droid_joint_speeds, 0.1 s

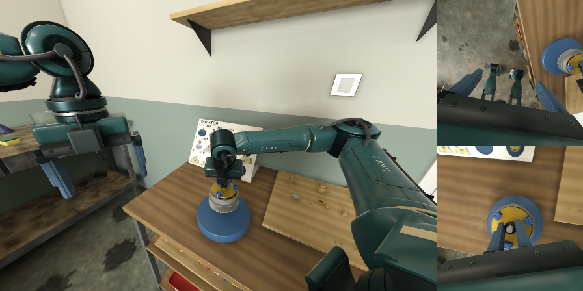R joints 108 56 -104 119 -105 90 100, 461 -273 171, 33 -25 -91, -61 -79 -1, 22. L joints 123 17 -93 87 -59 98 -109, 416 24 332, 0 0 -100, 0 -100 0, 110. Torso joints 310. Base. Head -30 25. Camera 109 -46 511, 79 -45 -42, -50 -87 0

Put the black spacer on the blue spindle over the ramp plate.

[0.00, 0.00, 0.00, 0.00, 0.00, 0.00, 0.00, 0.68, 0.00, 0.00, 0.00, 0.00, 0.00, 0.00, 0.00, 0.00, 0.000, 0.000, 0.000, 0.00, 0.00, 0.00]
